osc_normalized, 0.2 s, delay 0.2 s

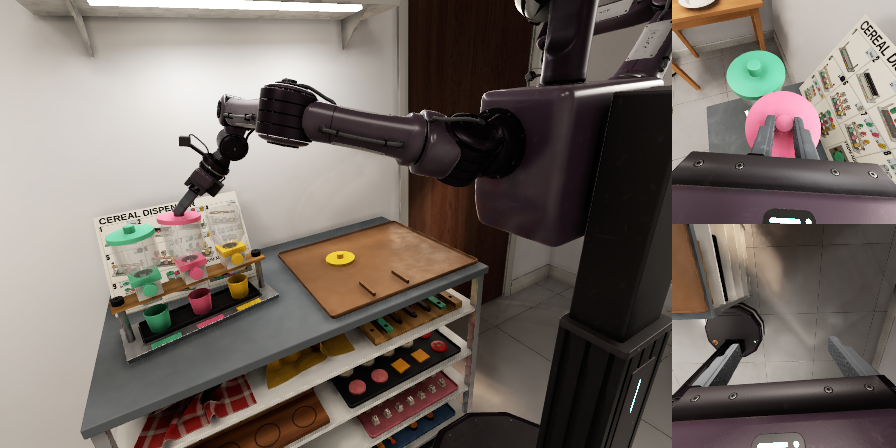R 361 -468 1210, 0 0 -100, 7 -100 0, 110. L 543 676 1116, 20 70 -68, 94 -34 -8, 22. Base. Camera -354 678 1355, 84 -40 -36, -45 -89 -8

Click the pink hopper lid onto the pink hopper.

[0.000, 0.000, 0.000, 0.000, 0.000, 0.000, -1.00, 0.000, 0.009, -0.019, -0.093, -0.032, 0.000, 1.00, 0.000, 0.000, 0.000]
